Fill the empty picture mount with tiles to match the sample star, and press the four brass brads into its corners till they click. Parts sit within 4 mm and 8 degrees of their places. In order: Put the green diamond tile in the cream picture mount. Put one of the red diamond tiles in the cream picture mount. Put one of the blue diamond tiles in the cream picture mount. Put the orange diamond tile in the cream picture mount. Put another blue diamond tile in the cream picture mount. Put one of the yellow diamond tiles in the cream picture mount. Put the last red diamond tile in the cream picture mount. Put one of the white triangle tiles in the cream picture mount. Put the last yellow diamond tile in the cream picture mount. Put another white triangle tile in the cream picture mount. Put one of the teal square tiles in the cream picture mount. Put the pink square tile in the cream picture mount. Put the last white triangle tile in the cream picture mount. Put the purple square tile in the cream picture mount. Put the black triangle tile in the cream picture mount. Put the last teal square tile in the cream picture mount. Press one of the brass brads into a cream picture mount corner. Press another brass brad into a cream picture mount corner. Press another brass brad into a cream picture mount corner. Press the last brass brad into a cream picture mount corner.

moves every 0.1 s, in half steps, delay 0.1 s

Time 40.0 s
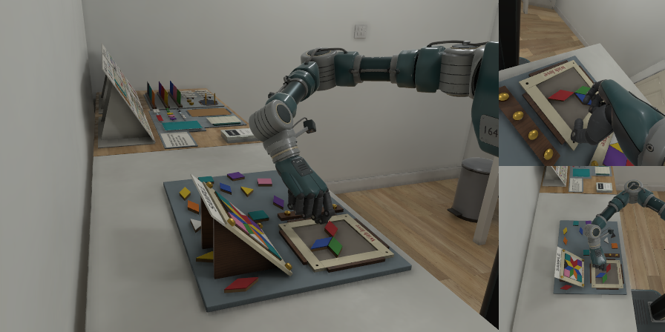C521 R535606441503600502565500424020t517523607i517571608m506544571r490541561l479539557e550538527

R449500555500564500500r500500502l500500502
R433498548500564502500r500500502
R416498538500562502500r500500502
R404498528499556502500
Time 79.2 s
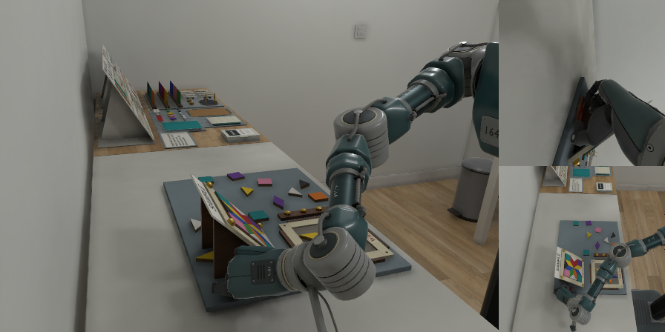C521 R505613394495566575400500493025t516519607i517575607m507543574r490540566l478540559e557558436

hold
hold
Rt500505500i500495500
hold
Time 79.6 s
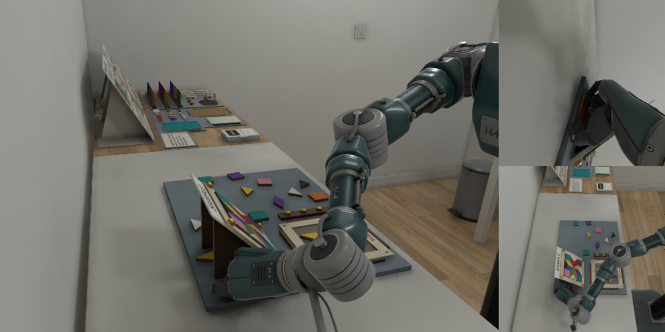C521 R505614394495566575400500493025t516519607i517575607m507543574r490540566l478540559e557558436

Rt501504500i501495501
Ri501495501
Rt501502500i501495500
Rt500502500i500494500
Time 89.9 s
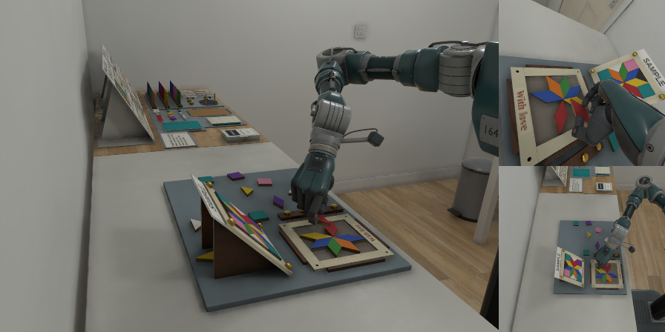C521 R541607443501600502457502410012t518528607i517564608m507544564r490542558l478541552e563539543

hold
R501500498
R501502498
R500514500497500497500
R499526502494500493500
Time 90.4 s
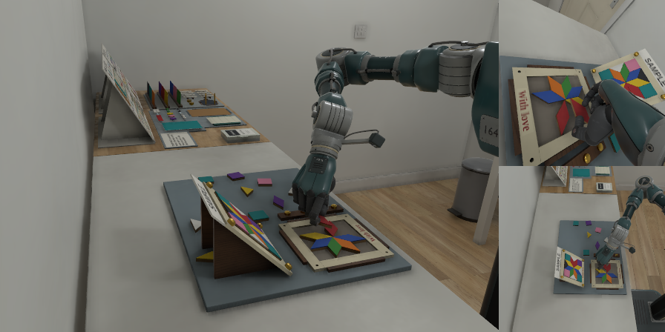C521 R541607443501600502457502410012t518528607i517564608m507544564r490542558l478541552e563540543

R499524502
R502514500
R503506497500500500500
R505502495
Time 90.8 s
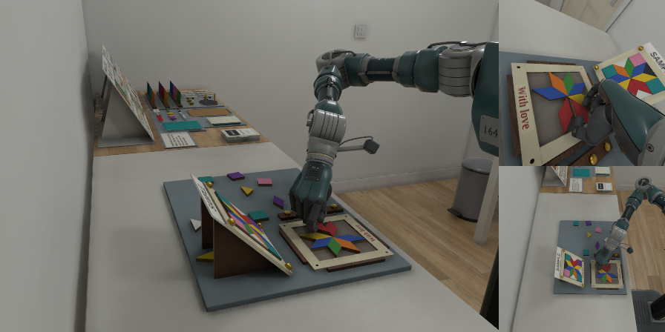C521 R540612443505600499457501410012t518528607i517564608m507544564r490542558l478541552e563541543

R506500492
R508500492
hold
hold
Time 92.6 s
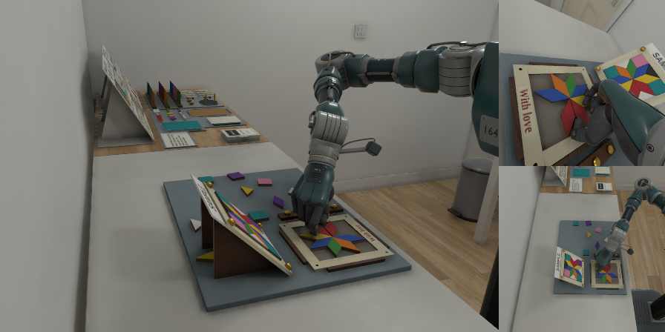C521 R541613442505600499457501410017t517524607i517568608m507544565r491541559l478541552e563542543

Rm500500506r499500503l500499504
Rr500500502l500500503
Rr500500502l500500502
R503496497m499500501r500500502
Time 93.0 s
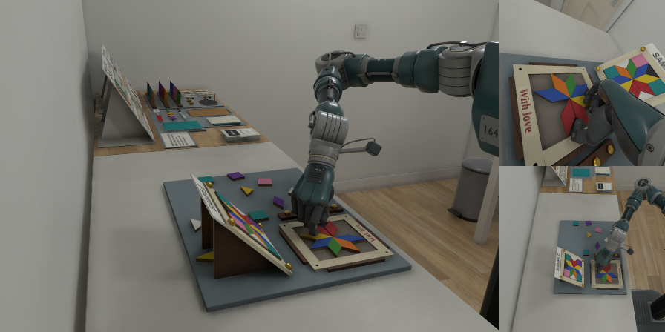C521 R541613442505600499457501410021t517522607i517572608m507544573r490541563l478539558e563542543

R503494497l500500501
R501492498m500500501r500499501
R499488502r500499501
R484484512496506501500
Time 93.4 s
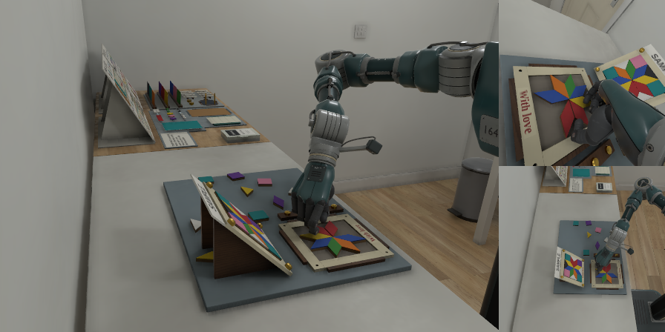C521 R541612442505600499457501410021t517522607i517572608m506544574r490541565l478539559e563542543

R466478522492516500500
R451468536492524502500
R441458545495530503500
R425462540497532503500
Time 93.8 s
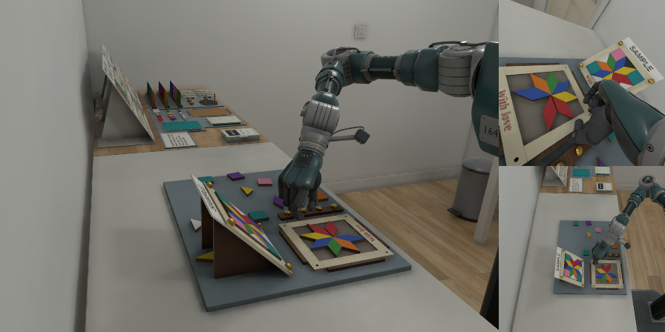C521 R532606448503600494446497416021t517522607i517572608m506544574r490540566l478539559e567540547

R415472530499532502500e498484499
R410482519500530502500
R406488512503526503500
R406498503505526503500
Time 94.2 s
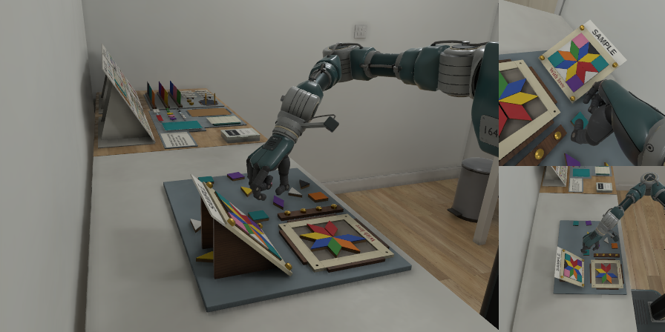C521 R513600454500600493428495431021t517522607i517572608m506544574r490540566l478539559e568536548

R405504497505528503500
R407514489504530501500
R412524482504530501500
R420532473506530501500e452518433
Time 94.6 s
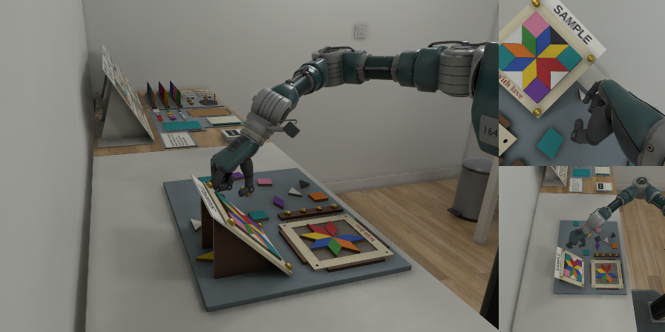C521 R492603454499600496415497448021t517522607i517572608m506544574r490540566l478539559e559538539

R432536471506528501500e456512432
R449528475506518499500e466512442
R468516485506510499500e478508460
R486506493e489506478
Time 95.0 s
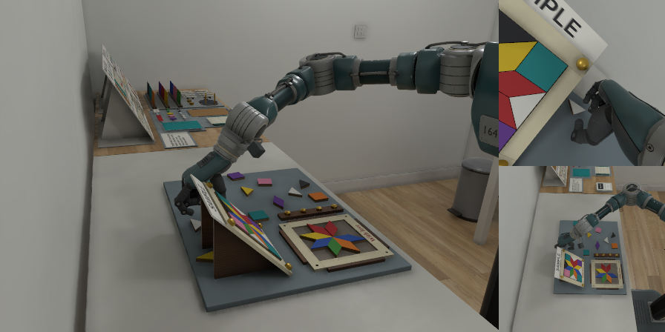C521 R478609449500600501407500463021t517522607i517572608m506544574r490540566l478539559e549541525

hold
hold
hold
R503512495
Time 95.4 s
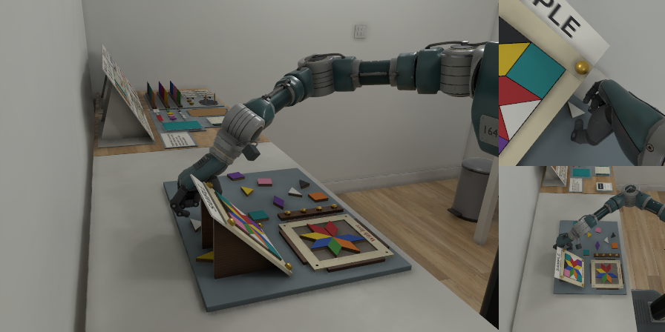C521 R477610449500600502407500464021t517522607i517572608m506544574r490540566l478539559e548542523

R504524491500502500500
R503524493
R501516498
R504508499
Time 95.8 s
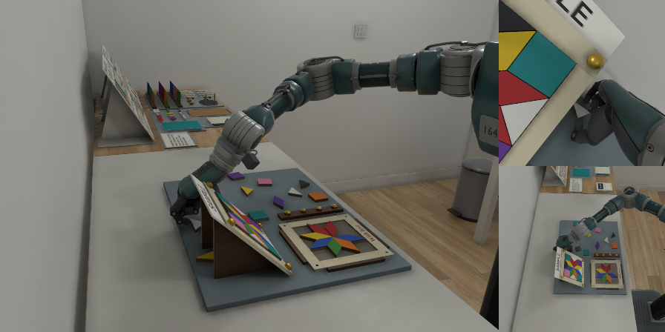C521 R476614448500600502406500465021t517522607i517572608m506544574r490540566l478539559e548544521

R504502499
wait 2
Rt500503500i500497500
Rt501505500i501495500
Ri501495500
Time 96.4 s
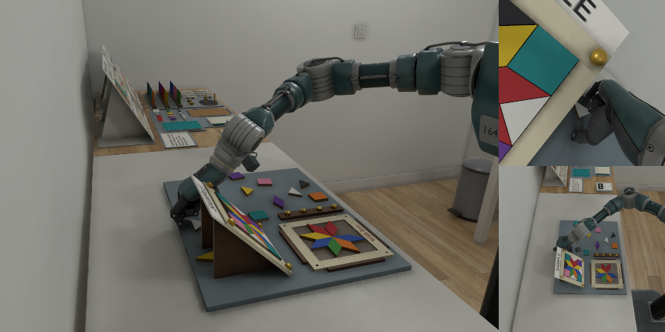C521 R477615448500600502406500465020t517523607i517571608m506544574r490540566l478539559e548544521

Ri501495500
Ri500495500
Rt500502500i500495500
Rt500503500i501495500
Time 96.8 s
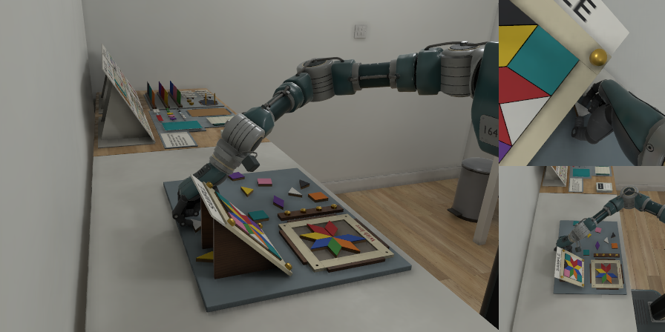C521 R477615448500600502406500465012t518527607i518565608m506544574r490540566l478539559e548544521

Rt500500499i501498499
Rt500502498i501496497m500500498r500500498l501500499
Rt500503498m500500497r500500497l501500497
Rt500505498i500495498m500500497r500500497
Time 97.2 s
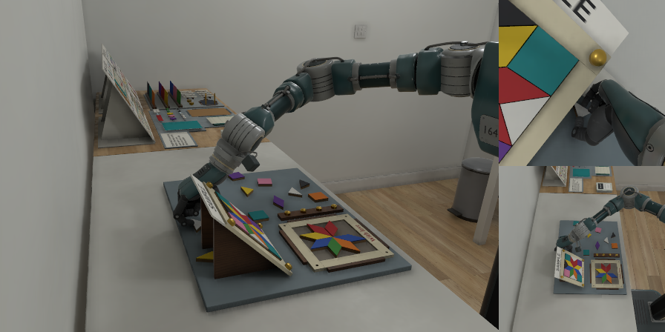C521 R477615448500600502406500465012t518527607i518563608m506544574r490540565l479539559e548544521

R504492499m500500497r500500497l501500497
R502488500m500500497r500500497
R501484498m500500497r500500497l500501498
R504484499500498502500
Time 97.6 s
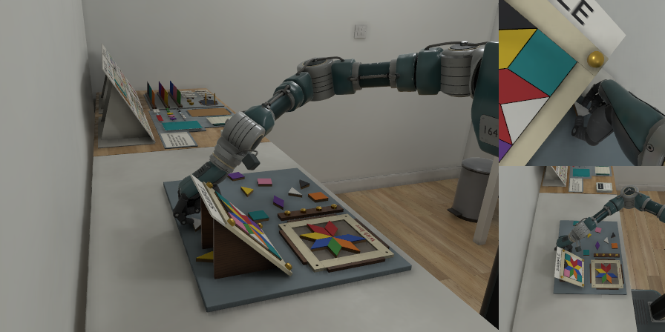C521 R477614448500600502406500465011t518528607i517564609m506544570r490540561l479539555e548544521

R516480507499490502500m500500497r500501498l500501498
R531476518496482501500
R556470528498470500500
R576468534500460502500t499503498m500501498r500501499l500501499
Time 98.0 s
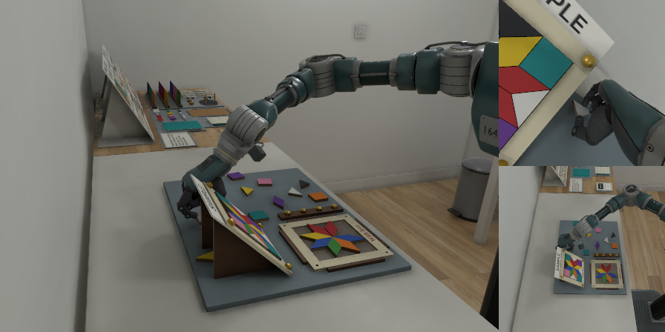C521 R480610450499600501409499458011t518528607i517564609m507544566r490541559l479540553e550542526

R588466533500454502500e549472571
R593466528500450500500
R592470518502446500500
R590478506502442501500
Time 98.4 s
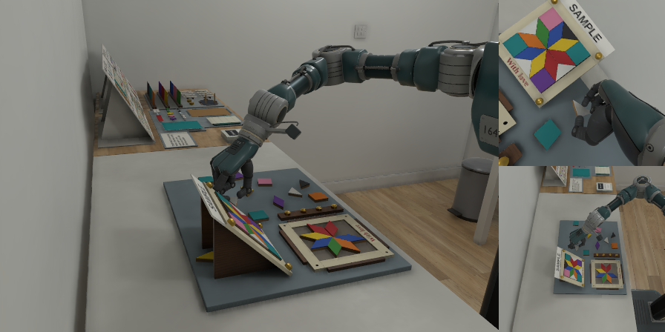C521 R497603457498600500428498431011t518528607i517564609m507545564r490541558l478541552e561537541

R583490487500438502500
R577500468500438500500
R577510449500442500500
R578516437500448500500
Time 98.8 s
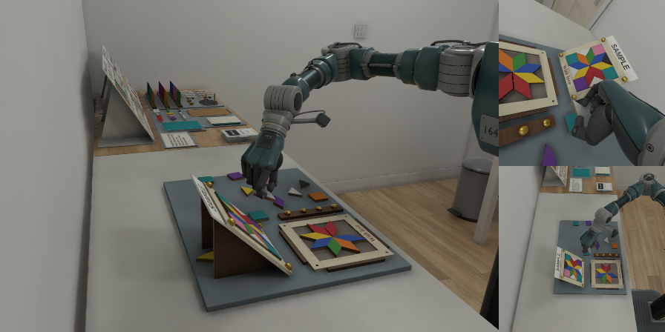C521 R515600455497600499465498406011t518528607i517564609m507545564r490542558l478541552e566536546

R578522430501454498500e468512466
R576524431501460498500e464510461
R576524429502464500500e463512457
R574524429502466500500e462516449
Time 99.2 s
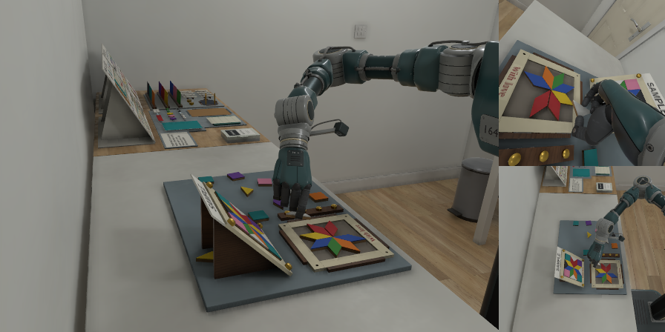C521 R531604440498600499500499400011t518528607i517564609m507545564r490542558l478541552e559539539

R571524432502468500500
R564520440502470500500
R549516456504476499500
R531512474506482499500
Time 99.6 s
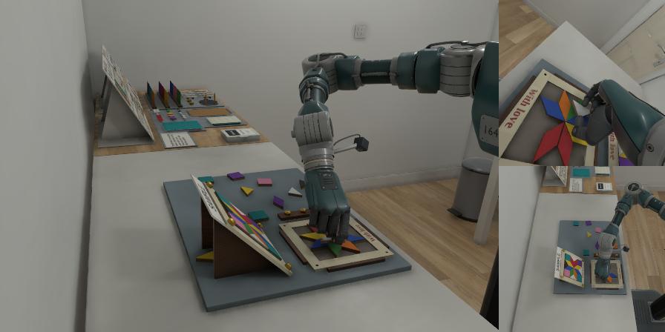C521 R544609427498600500522500403011t518528607i517564609m507545564r490542558l478541552e551542527

R516508490504490499500
R505502497
hold
hold
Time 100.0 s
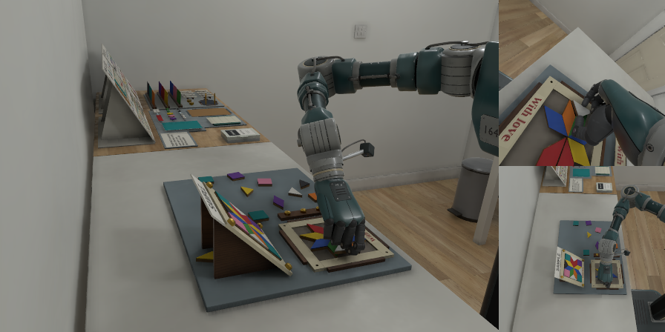C521 R550611423499600502533503406011t518528607i517564609m507545564r490542558l478541552e548544522

R509498494498496490500
R514496491496492482500
R509500494497494488500
R505506497499498496500
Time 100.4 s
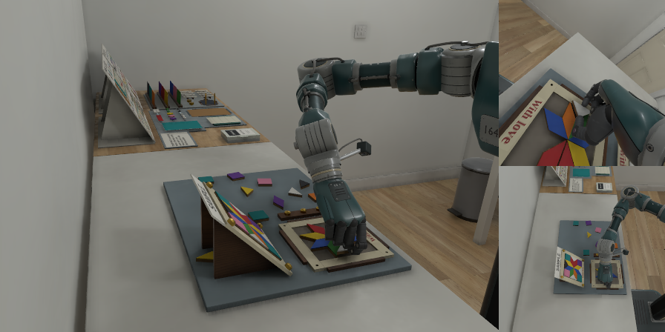C521 R551611422506600501536499407011t518528607i517564609m507545564r490542558l478541552e548545521

R502508500
R500504502
R501500504
R501500506
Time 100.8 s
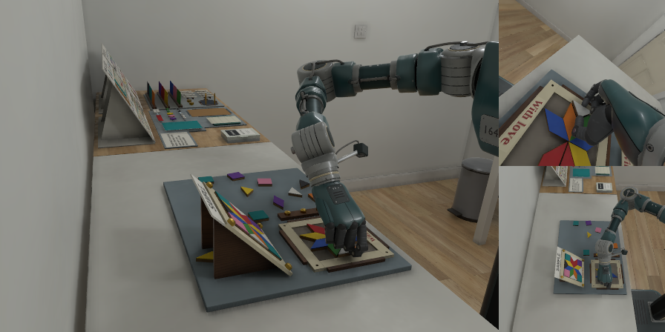C521 R552612422507600500537498407011t518528607i517564609m507545564r490542558l478541552e548546521

R501502504
hold
R502504500
hold
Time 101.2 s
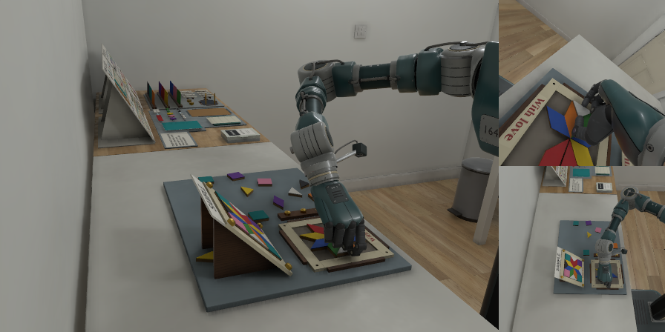C521 R551613423507600500537497407011t518528607i517564609m507545564r490542558l478541552e549546522

R504504499
hold
Ri502493497r499501499
R501500498
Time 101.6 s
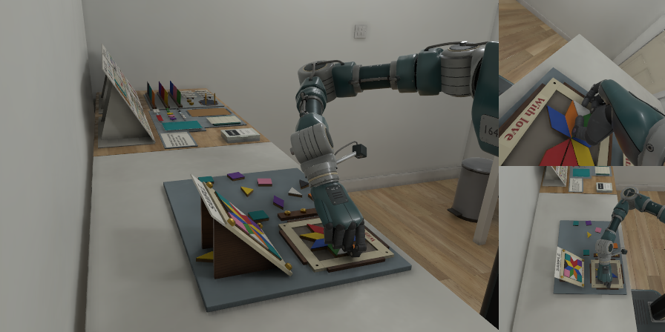C521 R551613423507600500537498407011t518528607i517564609m507545564r490542558l478541552e549547522

Rt499502499i501495497
Rt500501500i500498499r501500500
Rt500499500i499501500r501499501
Rt500498500i499502500
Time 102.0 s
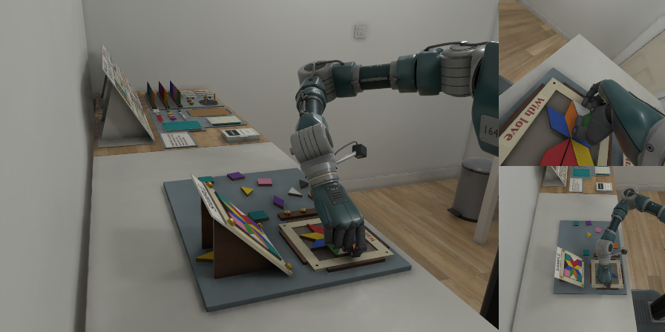C521 R551613423507600500537498407011t518528607i518564609m507545564r490542557l478541552e548547522

Rt500497500i499503500
Rt500497500i500503500
Rt499494501i499506500m500500502r500500501l500499501
Rt499494500i500504499m500499505r499500503l501498503
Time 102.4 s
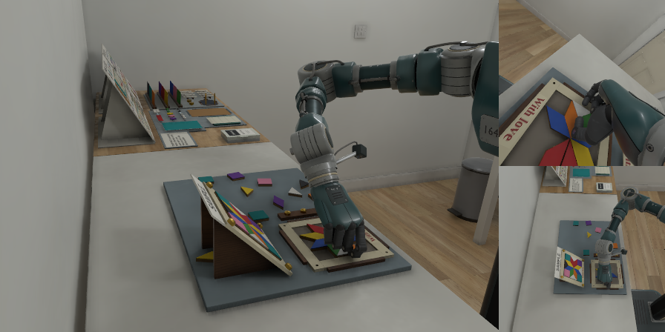C521 R551613423507600500537498407015t518526606i517567609m507545564r491541558l478541552e548547522

Rt499495500m500499507r499500504l501498503
Rt499497500m500500506r500500504l500499505
Rm500500504r500501503
R504496499m500500503r500500502
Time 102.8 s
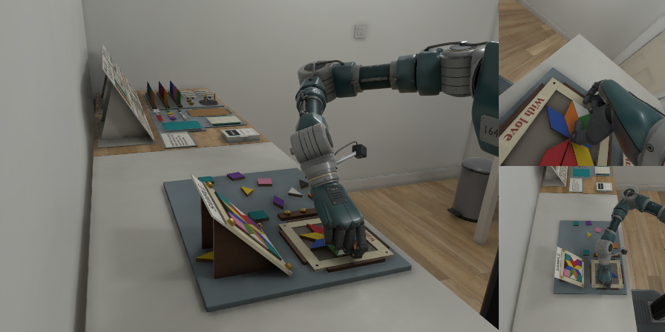C521 R551613423507600500537498407022t517521606i517571608m507544570r490541562l479539555e548547522

R504492499t500500501r500500502l500500502
R502488500t500502500
R498486500t501503500r500499501
R484486512500502502500r500499501e502484508
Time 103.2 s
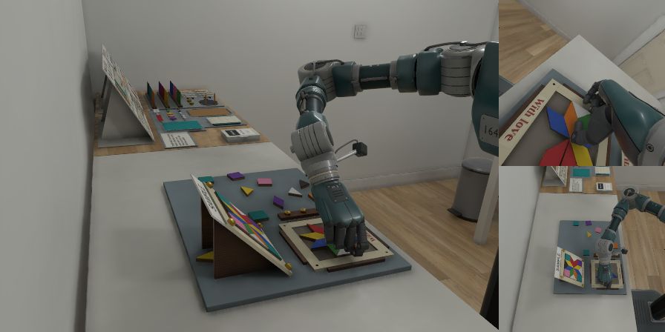C521 R551612423507600500537498407022t516520607i517571608m506544574r490541565l478539559e549546522

R465484525500504502500l501500500
R443482538501502504500t500501500
R429480547499500506500
R420480552498500509500
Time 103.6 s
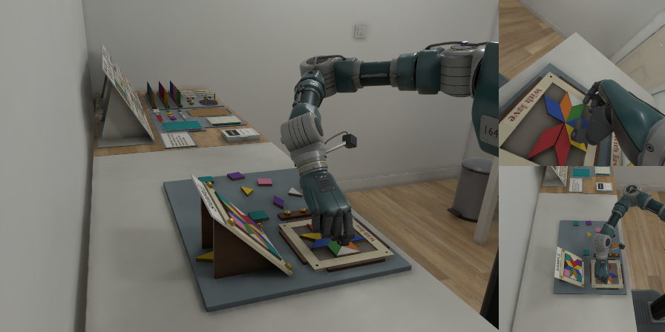C521 R544609428506600500536498407019t517523607i517571608m506544574r490540566l479539559e550543526

R420482552498498509500
R420482552498498509500
R418482552498498509500e507490513
R418484552498498509500
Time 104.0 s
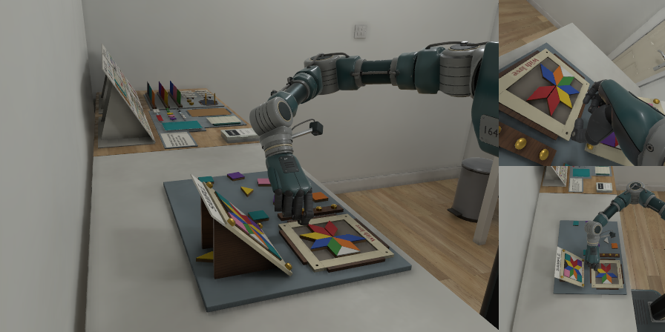C521 R525605440500600498536498407019t517523607i517571608m506544574r490540566l479539559e553542531

R417482550498498511500
R419482550498498511500
R417484548496498511500
R414486545496498511500
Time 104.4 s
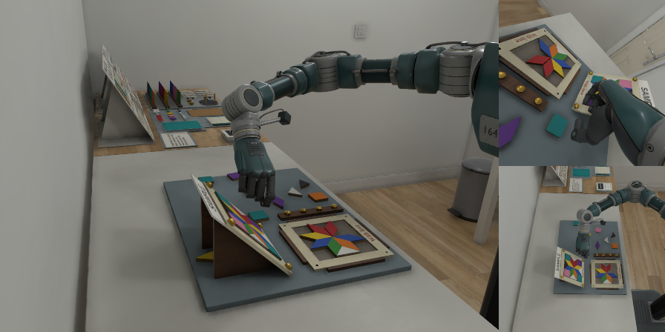C521 R506601451493600496538499408019t517523607i517571608m506544574r490540566l479539559e553541532

R412490537497498513500e483496473
R413500516495498513500
R414512493495496513500
R429528467496496509500
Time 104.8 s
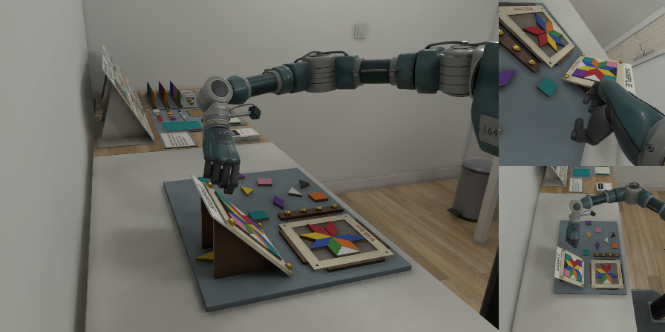C521 R486599459484598491540498408019t517523607i517571608m506544574r490540566l479539559e550541526

R445534449499498506500
R464528453
R481516463501502504500
R494506481
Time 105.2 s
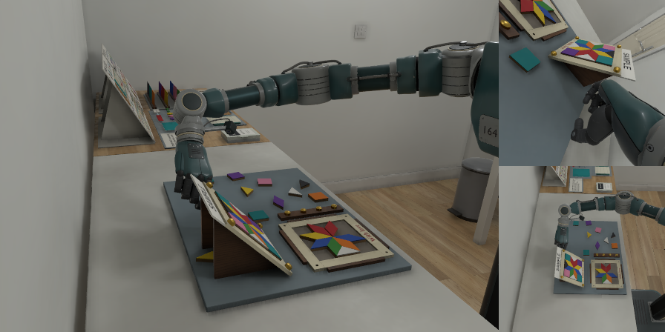C521 R473606451481598489542498409019t517523607i517571608m506544574r490540566l479539559e543546508

hold
hold
hold
R508494517489498498500
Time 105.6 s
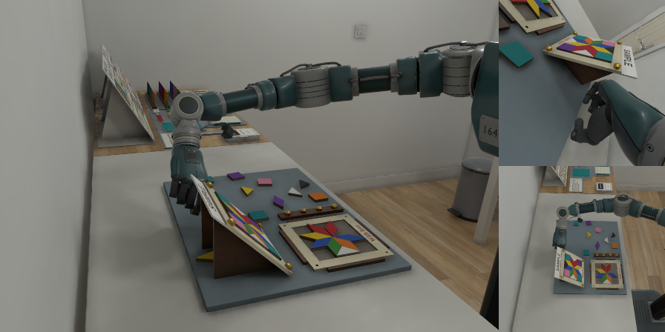C521 R472607448479597489541499409019t517523607i517571608m506544574r490540566l479539559e542546506

R516486533479496497500
R532466534473500498500e524504566
R550444519473504498500e537492588
R557420505477508499500
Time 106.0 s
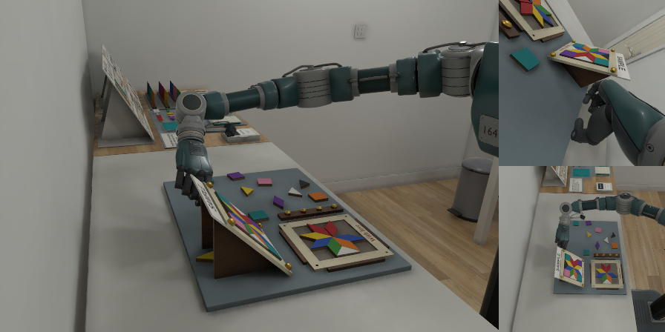C521 R474605453481596479542489410019t517523607i517571608m506544574r490540566l479539559e545548514

R553408490482510500500
R553410471484512500500
R553420455487516497500
R553436436491520496500
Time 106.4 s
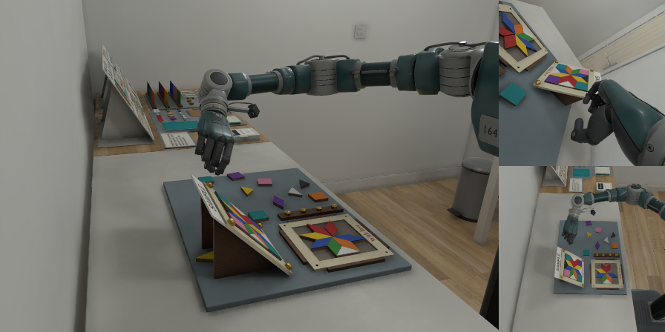C521 R486585451478591464535473410019t517523607i517571608m506544574r490540566l479539559e554544531

R553452420495524497500e508476515
R553472408497528497500e496474499
R547484403500532498500e487466487
R539496413504532499500e480460476
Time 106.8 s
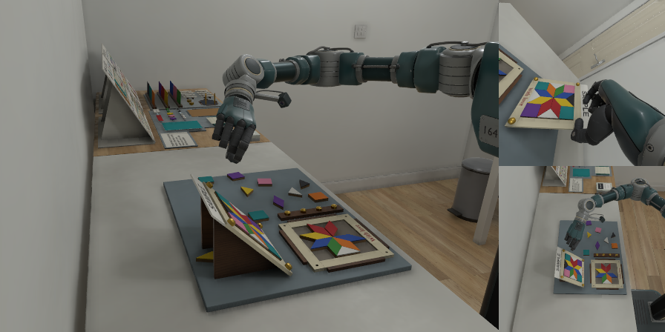C521 R496574435474590465517469406019t517523607i517571608m506544574r490540566l479539559e555538535

R532504427504530501500e477456470
R530510434505528503500e474466461
R527518438509528502500
R521524440511532504500
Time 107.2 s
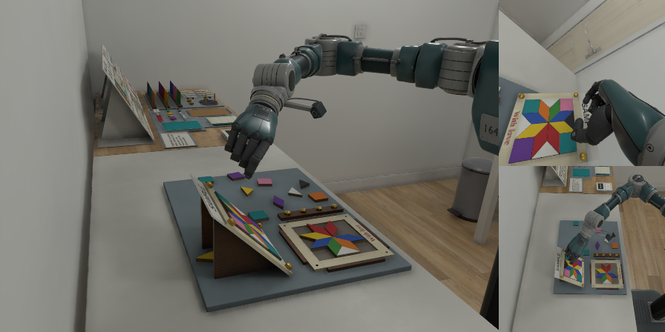C521 R502575420467591475498472404019t517523607i517571608m506544574r490540566l479539559e550529528

R517526441512534506500
R516532437515538505500
R517546422522550505500
R514556409528560506500e462518326
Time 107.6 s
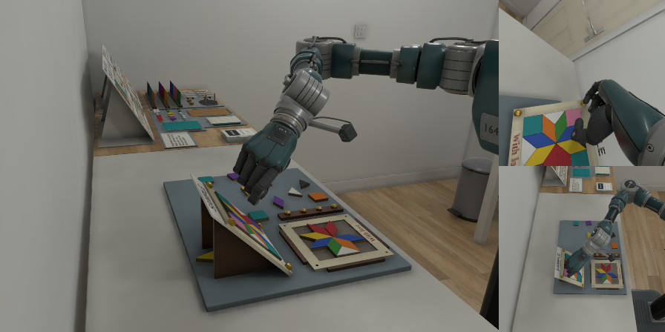C521 R506581406460591495472482406019t517523607i517571608m506544574r490540566l479539559e543531513

R506558402531562503500e480512299
R490552414535558500500e504516304
R464548441534552496500e522516337
R445544468528544496500
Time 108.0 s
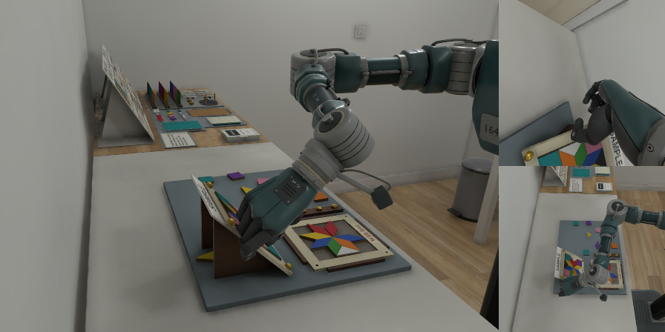C521 R506593387464588532434501424019t517523607i517571608m506544574r490540566l479539559e538535473

R450536489518534498500
R469530501513524501500
R487514505
hold
